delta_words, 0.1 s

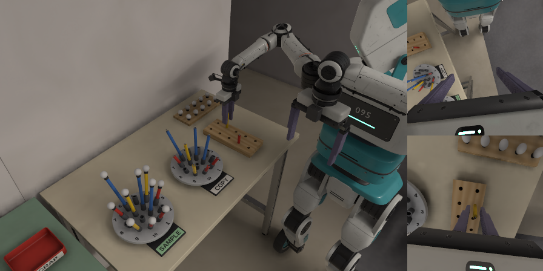R 107 911 1177, 0 100 0, 62 0 78, 29. L 305 632 682, 0 100 0, 66 0 -75, 128. Base. Camera 988, 0 65 76, 100 0 0

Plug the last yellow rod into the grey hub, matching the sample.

R right 0 tipaway 0 close 29 B500500500
